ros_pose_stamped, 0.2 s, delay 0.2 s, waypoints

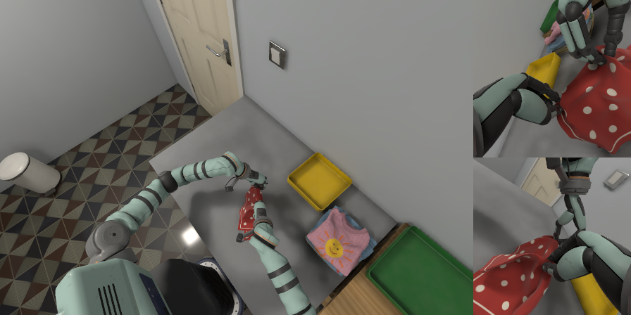R 526 62 112, 7 22 -97, 67 72 21, 0, tips 14 38 102, 14 49 105, 4 46 104. L 599 138 102, 4 -4 -100, -72 69 -5, 0, tips 14 -37 102, 22 -47 105, 4 -43 104. Base. Camera 394 -127 983, 22 43 -88, 78 -61 -11
right_pose: {position: {x: 0.5261, y: 0.0616, z: 0.1116}, orientation: {x: -0.358, y: -0.927, z: -0.114, w: 0.005}}
right_gripper: {position: 0.0000}
right_thumb: {thumb_x: 0.0142, thumb_y: 0.0376, thumb_z: 0.1023}
right_index: {index_x: 0.0137, index_y: 0.0492, index_z: 0.1048}
right_middle: {middle_x: 0.0040, middle_y: 0.0456, middle_z: 0.1040}
left_pose: {position: {x: 0.5994, y: 0.1375, z: 0.1017}, orientation: {x: -0.395, y: 0.918, z: -0.024, w: 0.010}}
left_gripper: {position: 0.0000}
left_thumb: {thumb_x: 0.0145, thumb_y: -0.0372, thumb_z: 0.1020}
left_index: {index_x: 0.0216, index_y: -0.0467, index_z: 0.1052}
left_middle: {middle_x: 0.0043, middle_y: -0.0428, middle_z: 0.1035}
base: {forward: 0.0000, left: 0.0000, turn_left: 0.000}

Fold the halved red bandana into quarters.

right_pose: {position: {x: 0.5581, y: 0.0704, z: 0.0901}, orientation: {x: -0.359, y: -0.926, z: -0.115, w: 0.004}}
right_thumb: {thumb_x: 0.0160, thumb_y: 0.0559, thumb_z: 0.0925}
right_index: {index_x: 0.0170, index_y: 0.0313, index_z: 0.0968}
right_middle: {middle_x: 0.0042, middle_y: 0.0389, middle_z: 0.1005}
left_pose: {position: {x: 0.6311, y: 0.1466, z: 0.0796}, orientation: {x: -0.385, y: 0.922, z: -0.026, w: 0.010}}
left_thumb: {thumb_x: 0.0159, thumb_y: -0.0567, thumb_z: 0.0913}
left_index: {index_x: 0.0164, index_y: -0.0308, index_z: 0.0967}
left_middle: {middle_x: 0.0037, middle_y: -0.0384, middle_z: 0.1010}
